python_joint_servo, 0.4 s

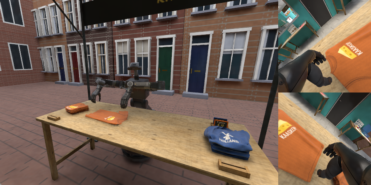R joints 122 63 -103 116 71 -70 57, 522 -269 131, 0 0 -100, 100 0 0, 59, tips 15 10 124, 21 84 125, 4 84 125, -13 84 122, -28 87 109. L joints 115 36 -96 109 67 -78 76, 541 104 132, 0 0 -100, -100 0 0, 60, tips 15 -10 124, 21 -84 125, 4 -85 125, -13 -85 122, -27 -87 109. Torso joints 183. Base. Camera 1568 746 545, -88 -41 -22, -42 91 0
right.servo_j([2.126, 1.102, -1.802, 2.017, 1.248, -1.215, 0.988])
right.gripper.move(0.059)
right.move_thumb(0.015, 0.010, 0.124)
right.move_index(0.021, 0.084, 0.125)
right.move_middle(0.004, 0.084, 0.125)
right.move_ring(-0.013, 0.084, 0.122)
right.move_little(-0.028, 0.087, 0.109)
left.servo_j([2.013, 0.635, -1.679, 1.904, 1.175, -1.367, 1.327])
left.gripper.move(0.060)
left.move_thumb(0.015, -0.010, 0.124)
left.move_index(0.021, -0.084, 0.125)
left.move_middle(0.004, -0.085, 0.125)
left.move_ring(-0.013, -0.085, 0.122)
left.move_little(-0.027, -0.087, 0.109)
torso.move(0.183)
base.move(0.000, 0.000, 0.000)

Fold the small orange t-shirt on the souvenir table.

right.servo_j([2.069, 1.104, -1.830, 2.024, 1.179, -1.164, 1.022])
right.move_little(-0.028, 0.086, 0.109)
left.servo_j([1.982, 0.612, -1.725, 1.934, 1.118, -1.343, 1.400])
left.move_thumb(0.015, -0.009, 0.124)
left.move_little(-0.027, -0.086, 0.109)
